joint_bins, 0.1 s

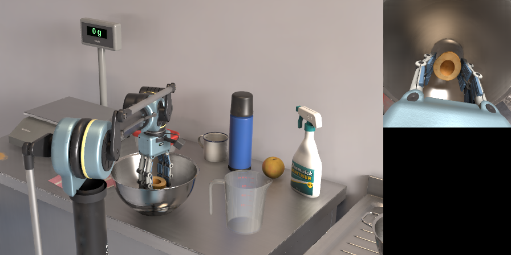R joints -25 -3 100 0 89 -59, 719 214 81, 0 0 -100, -100 10 0, 61. Camera -567 -856 907, 75 55 -36, 59 -81 1

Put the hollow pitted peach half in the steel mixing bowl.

128 129 132 128 128 128 126
